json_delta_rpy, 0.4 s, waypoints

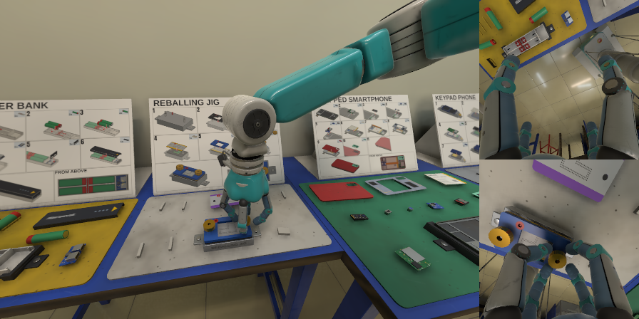R 376 -171 46, 0 -1 -100, -61 -79 0, 31, tips 0 -22 123, 22 0 123, 0 22 123, -22 0 123. L 404 273 270, 0 0 -100, 0 -100 0, 126, tips 0 73 123, 73 0 123, 0 -73 123, -73 0 123. Base. Camera 158 -42 314, 79 -41 -45, -46 -89 0

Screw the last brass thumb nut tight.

{"right": {"position": {"x": -1.0, "y": 1.0, "z": 0.4}, "rotation": {"roll": 0.0, "pitch": 0.1, "yaw": -2.9}, "grip": 0.16, "thumb": {"thumb_x": 0.0, "thumb_y": 7.1, "thumb_z": 0.0}, "index": {"index_x": -5.0, "index_y": 0.0, "index_z": 0.0}, "middle": {"middle_x": 0.0, "middle_y": -4.0, "middle_z": 0.0}, "ring": {"ring_x": 5.0, "ring_y": 0.0, "ring_z": 0.0}}, "left": {"position": {"x": 0.1, "y": 0.1, "z": 0.0}, "rotation": {"roll": 0.0, "pitch": -0.1, "yaw": 0.0}}, "base": {"forward": -0.1, "left": 0.0, "turn_left": 0.0}}
